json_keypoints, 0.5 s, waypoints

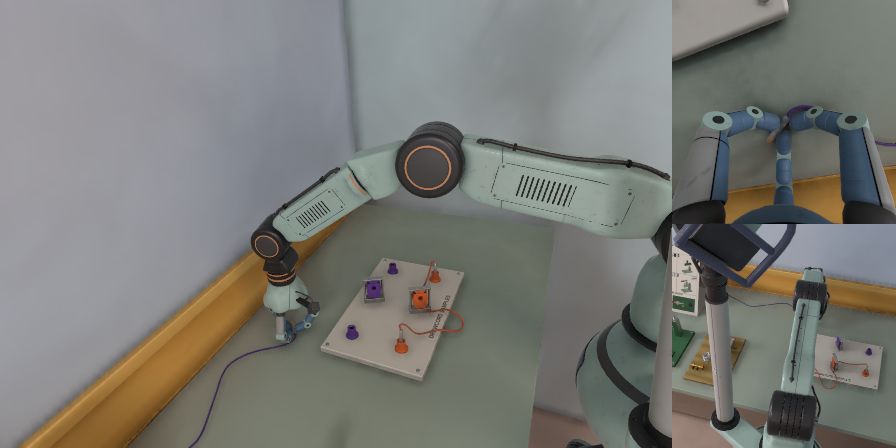R 546 359 799, 1 0 -100, 37 93 0, 13, tips 0 -14 132, 13 8 132, -12 7 132. Base. Camera -137 689 1460, 72 -51 -47, -62 -78 -10
{"arm": {"points": [544.7, 359.2, 919.1, 540.0, 343.6, 799.1, 552.2, 374.0, 799.1], "thumb": [0.0, -14.0, 132.2], "index": [12.9, 7.7, 132.3], "middle": [-12.3, 6.8, 132.4]}, "base": [0.0, 0.0, 0.000]}

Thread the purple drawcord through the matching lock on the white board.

{"arm": {"points": [544.8, 359.0, 917.4, 542.4, 349.3, 797.4, 549.9, 367.8, 797.4], "thumb": [0.0, -11.1, 130.5], "index": [7.5, 4.4, 128.7], "middle": [-6.7, 3.4, 128.7]}, "base": [0.0, 0.1, 0.000]}
